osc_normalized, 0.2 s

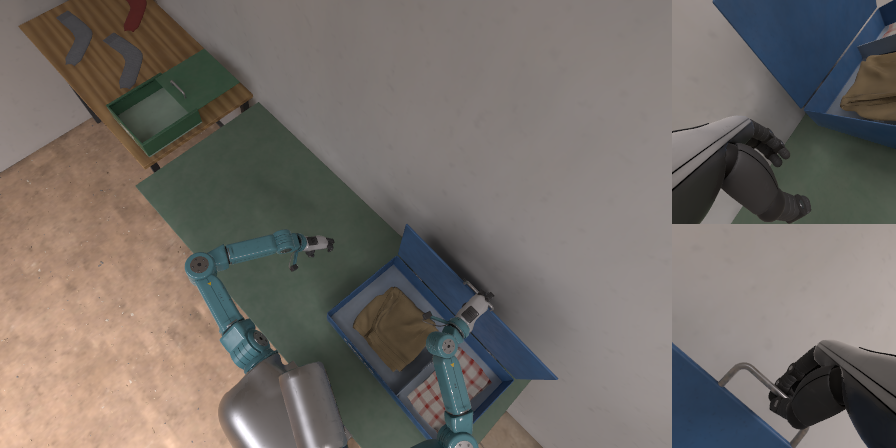R 689 -100 511, 76 0 -65, 65 0 76, 0, tips 15 41 122, 22 48 124, 4 47 123. L 469 403 231, 13 -5 -99, -93 33 -14, 51, tips 15 -14 125, 21 -80 125, 4 -79 125. Base. Camera 74 -39 1827, 29 28 -91, 76 -65 4

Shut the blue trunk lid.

[-0.131, 0.000, -0.020, -0.001, -0.018, 0.000, 1.00, 0.000, 0.000, 0.000, 0.000, 0.000, 0.000, 0.000, 0.000, 0.000, 0.000, 0.000, 0.000, 0.000, 0.000, 0.000, -0.06, 0.000, 0.000, 0.000, 0.000, 0.000, 0.000, 0.000, 0.000, 0.000, 0.000, 0.000, 0.000]
